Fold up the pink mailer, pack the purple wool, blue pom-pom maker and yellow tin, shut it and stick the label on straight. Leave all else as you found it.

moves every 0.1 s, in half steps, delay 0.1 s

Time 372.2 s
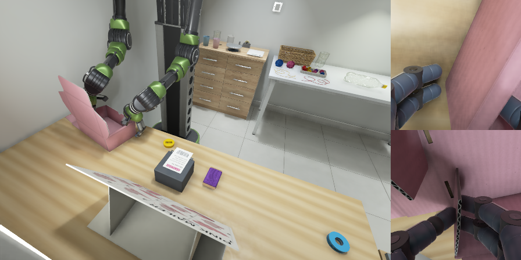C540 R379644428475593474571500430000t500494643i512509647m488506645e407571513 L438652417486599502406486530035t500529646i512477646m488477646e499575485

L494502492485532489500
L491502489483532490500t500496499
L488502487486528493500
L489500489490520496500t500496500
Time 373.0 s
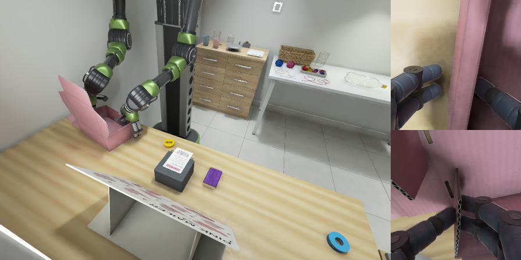C540 R379644428475593474571500430000t500494643i512509647m488506645e407571513 L436652415492599492416498554031t500525646i512477646m488477646e495574482

Lt500499499i500505500m500504500
Lt500499500
Lm500504500
Lt500499500i500505500m500504500
Li500505500m500504500
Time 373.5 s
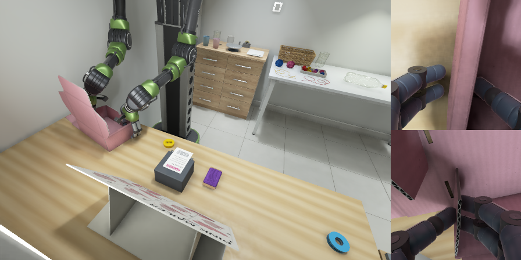C540 R379644428475593474571500430000t500494643i512509647m488506645e407571513 L436652415492599492416498554027t500525646i512481646m488481646e495574482

Li500505500m500504500
Li500505500m500504500
Lt500499500i500505500m500504500
Li500505500m500504500
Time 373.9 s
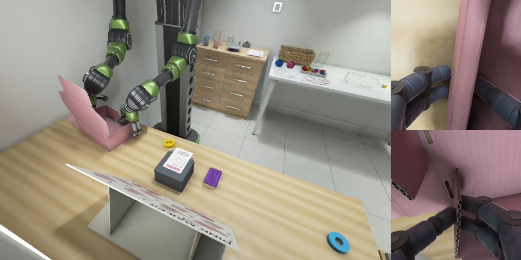C540 R379644428475593474571500430000t500494643i512509647m488506645e407571513 L436652415492599492416498554022t500525646i512487647m488485646e495574482

Li500500499m500504500
Lt500492498i500505498m500504499
Lt500481493i500513494m500511495
Lt500471487i500521490m500519490
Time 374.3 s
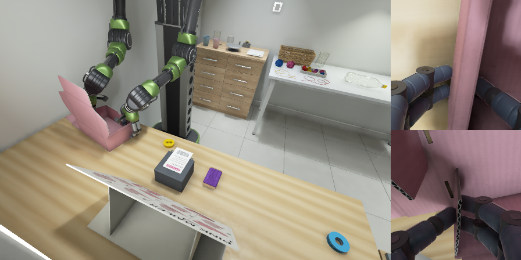C540 R379644428475593474571500430000t500494643i512509647m488506645e407571513 L436652415492599492416498554018t500524645i512489646m488488647e495574482

Lt500473487i500523489m500522489
Lt500478489i500523488m500522489
Lt500480490i500522489
hold
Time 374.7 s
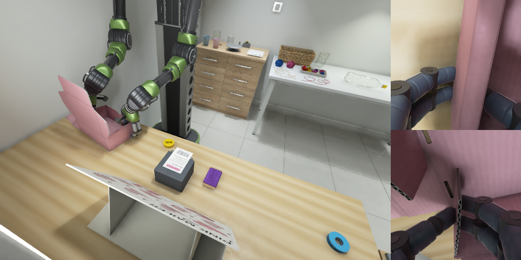C540 R379644428475593474571500429000t500494643i512509647m488506645e407571513 L437653414493599492416498554004t500514642i512493644m488493644e495574482

Li500520490m500519491
hold
hold
hold
hold
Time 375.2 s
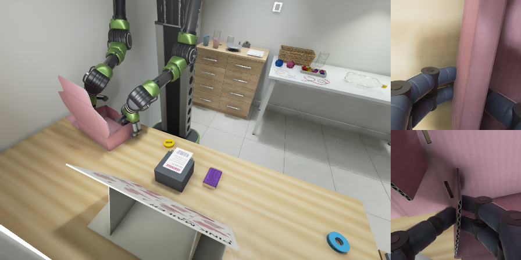C540 R379644428475593474571500429000t500494643i512509647m488506645e407571513 L437653414493599492416498554004t500514642i512494644m488493644e496574482

hold
Rt500519490i500481491m500484493
R502520510t500507497i500493497m500494498
R502514510t500499500i500501500m500501500
R502494510t500498500i500502500m500502500
R503466507t500497500i500503500m500503500
R506436508t500497500i500504500m500504500
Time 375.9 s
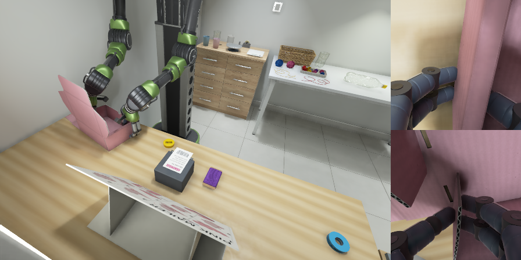C540 R379645428476594476571500430001t500492643i512511647m488508646e407571514 L436653414493599492416498554003t500515643i512495644m488494644e495574482

R514420507498498494500t500486501i500512499m500513501
R540424488493492473500t500478502i500519499m500521501
R570436465485484448500t500472502i500524500m500527501
R593452442477476429500i500520500m500522500
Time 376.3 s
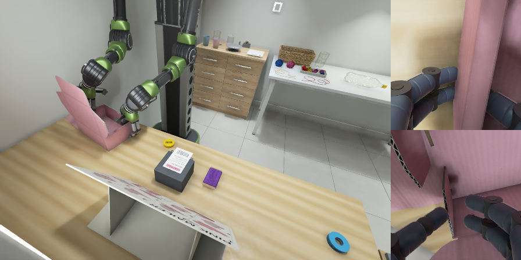C540 R381635429479594474572497430024t500479644i512522647m488519646e407572517 L436652415493599492416498554003t500515643i512495644m488494644e495574482

R604460432469474420500t500488500i500512500
R608464426464476417500
R607464424459478415500
R602462421455484417500t500499500
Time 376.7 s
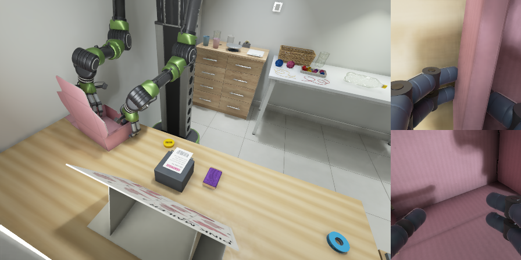C540 R397628419521590462571459443064t500459645i512540647m488540646e405572517 L436653414493599492416498554003t500515643i512495644m488494644e495574482

R590462420451490416500
R574468416447500418500
R560480415449506424500
R562494418462508444500
